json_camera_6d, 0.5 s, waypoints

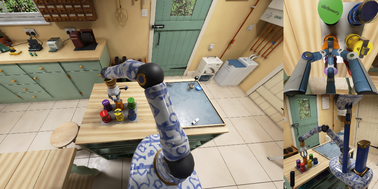R -191 38 773, 3 63 78, -41 72 -57, 10, tips 0 -13 145, 11 6 145, -11 6 145. Base. Head -4 50. Camera 743, 0 -64 -77
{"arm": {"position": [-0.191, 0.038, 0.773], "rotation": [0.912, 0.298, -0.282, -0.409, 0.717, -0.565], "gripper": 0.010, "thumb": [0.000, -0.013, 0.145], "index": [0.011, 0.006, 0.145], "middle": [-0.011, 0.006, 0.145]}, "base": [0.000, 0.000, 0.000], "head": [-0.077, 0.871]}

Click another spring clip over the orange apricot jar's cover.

{"arm": {"position": [-0.191, 0.052, 0.789], "rotation": [0.912, 0.299, -0.281, -0.409, 0.717, -0.565], "gripper": 0.000, "thumb": [0.000, 0.001, 0.138], "index": [-0.006, -0.005, 0.134], "middle": [0.004, -0.003, 0.135]}, "base": [0.000, 0.000, 0.000], "head": [-0.076, 0.871]}
